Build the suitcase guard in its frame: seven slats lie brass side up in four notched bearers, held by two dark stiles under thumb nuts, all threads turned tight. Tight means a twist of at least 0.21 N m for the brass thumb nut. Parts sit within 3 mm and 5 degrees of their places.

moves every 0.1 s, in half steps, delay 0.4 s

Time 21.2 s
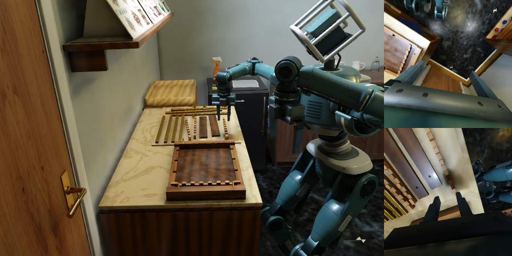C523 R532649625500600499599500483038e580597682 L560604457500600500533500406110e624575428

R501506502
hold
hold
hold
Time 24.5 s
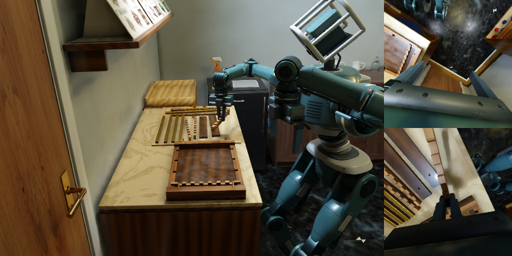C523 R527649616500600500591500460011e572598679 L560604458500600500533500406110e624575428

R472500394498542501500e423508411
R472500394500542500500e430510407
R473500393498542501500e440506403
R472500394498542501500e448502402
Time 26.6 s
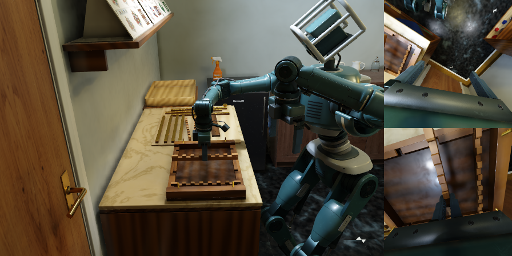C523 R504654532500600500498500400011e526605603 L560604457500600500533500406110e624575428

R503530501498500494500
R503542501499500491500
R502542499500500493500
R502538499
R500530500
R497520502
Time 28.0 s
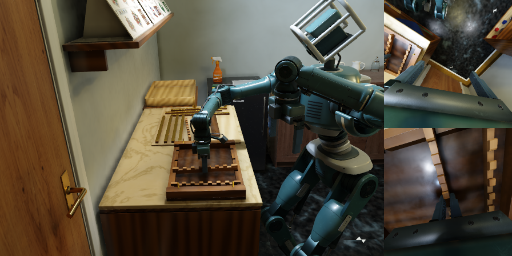C523 R503668532503600499498499400011e527612603 L560604457500600500533500406110e624575428

R500502500500500500511
hold
hold
hold
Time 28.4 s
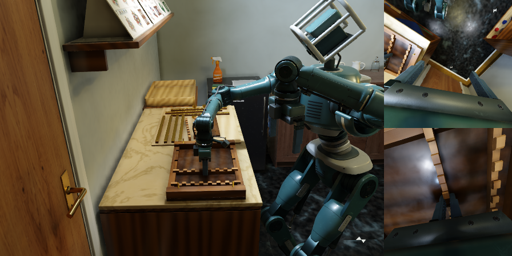C523 R503671532500600499498499400011e527613603 L560604457500600500533500406110e624575428

R500496500
R500472500
R500442500
R499418506500498500500e494456509
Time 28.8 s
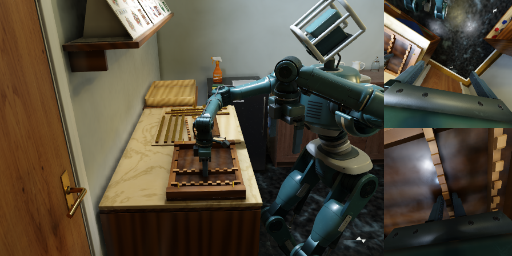C523 R503672532500600499498499400022e527614603 L560604457500600500533500406110e624575428

R498410518502492499503e494448516
R494424547502482499500
R492450576500470500500
R490476595500462500500
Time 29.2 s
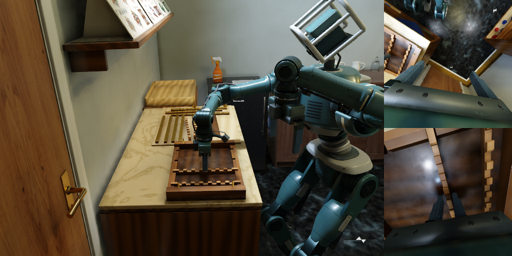C523 R504663532500600499498499400022e526611604 L560604457500600500534500406110e624575428

R490492602500460500500
R491500604502460499500
R491502604502458499500
R491502604500458500500
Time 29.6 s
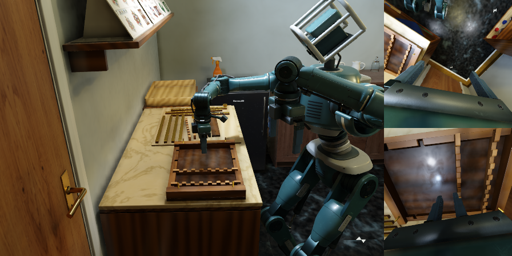C523 R503649544500600499515499401025e525603613 L560604457500600500533500406110e624575428

R489500605500458500500
R488500603502458499500e536494574
R490500602502458499500e541488574
R491500604500460500500
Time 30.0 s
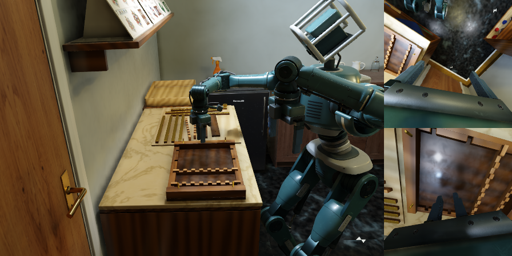C523 R501649566500600499544499410025e529603632 L560604457500600500533500406110e624575428

R491500604500460500500
R489500605503458501500
R489502605503458501500
R489500605500458500500
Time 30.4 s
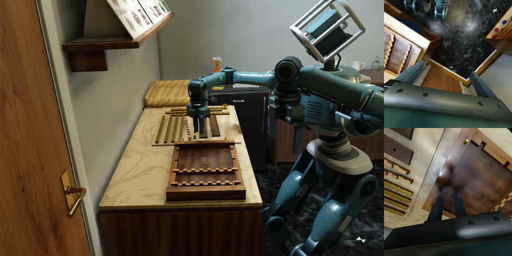C523 R499649589500600499570499428025e538602650 L560604457500600500534500406110e624575428

R489500605500458500500e546488542
R489500605503458501500
R490502602503458501500
R490502602500458500500
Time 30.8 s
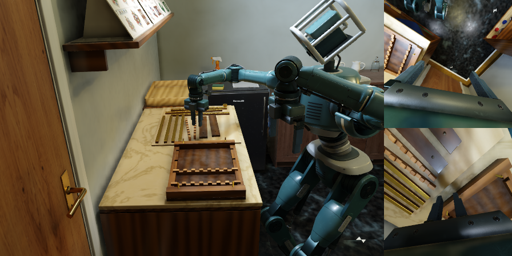C523 R497649611500600499588500452025e548602663 L560604457500600500533500406110e624575428

R490502595500462500500
R494516564500474500500
R498528530501488502500
R499522510503496501500
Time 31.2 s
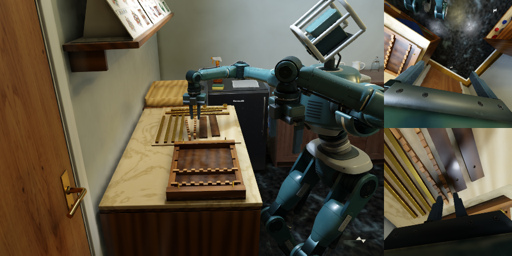C523 R495649633500600499598500482025e558600671 L560604457500600500533500406110e624574428

R501510504
R500504500500500500500
hold
hold
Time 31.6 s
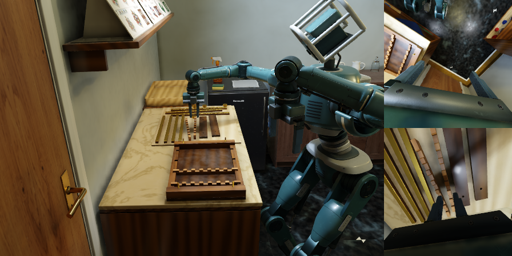C523 R494653645500600499600500498025e563600674 L560604457500600500534500406110e624574428

hold
R500514512500500500495
R499530524
R499540532
R500542529
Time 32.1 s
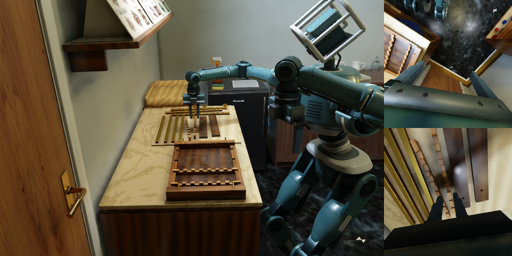C523 R494654645500600499600500498025e563600674 L560604457500600500533500406110e624574428

R501546523
R502550513
R500548507
R498542501
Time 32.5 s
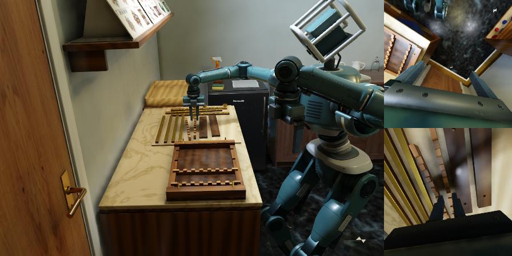C523 R494659649500600499600500498020e564601675 L560604458500600500533500406110e624574428

R500526500
hold
hold
R500498500500500500480
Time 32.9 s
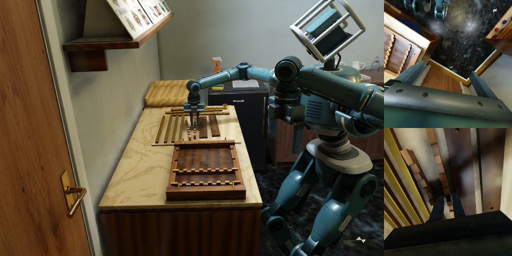C523 R494669653500600499600500498020e564602675 L560604458500600500533500406110e624574428

hold
hold
hold
hold
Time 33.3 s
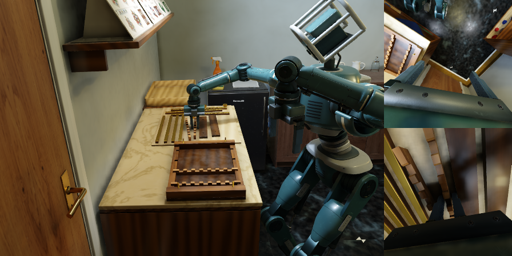C523 R494673653500600499600500498020e564603674 L560604457500600500533500406110e624574428

hold
R500472500
R500442500
R501416497500502500500
R501408487500506500500
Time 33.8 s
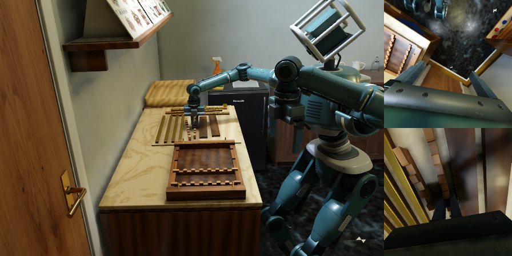C523 R494672653500600499600500498011e564603674 L560604457500600500534500406110e624574428

R504418462500518500500
R509440432500530500500
R510468410500540500500
R511490400499546498500e466498481
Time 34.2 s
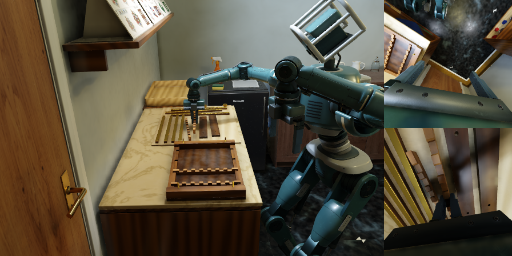C523 R494662652499600499600501497011e565601675 L560604458500600500534500406110e624574428

R512500397499548498500e462500475
R510500398499548498500e460502471
R512500397500548500500e457504466
R512500397500548500500
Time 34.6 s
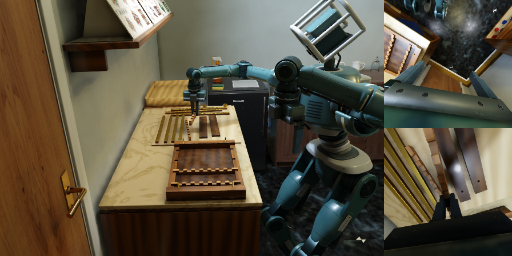C523 R495648640499600500597501477011e562600673 L560604457500600500533500406110e624574428

R512500397498548501500
R513500396497550499500
R513500396497550499500
R512500397499548498500
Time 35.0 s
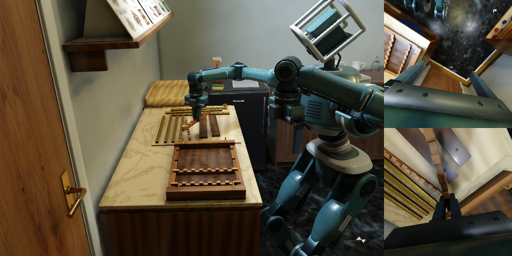C523 R497648618500600500583500445011e553601667 L560604458500600500534500406110e624574428

R512500397500548500500e453496435
R512500397500548500500e455498427
R512498397498548501500e459502422
R513500399498548501500e464502423
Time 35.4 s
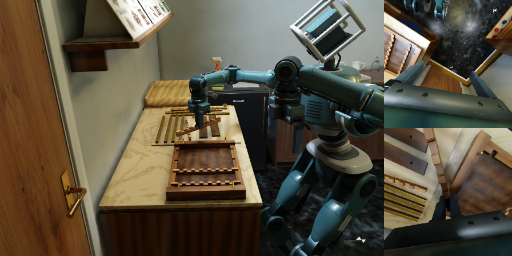C523 R500648596500600499558500419011e543602656 L560604458500600500533500406110e624574428

R512506404498546501500e470502424
R509512415500540500500
R504522447500524500500
R501530480498510501500
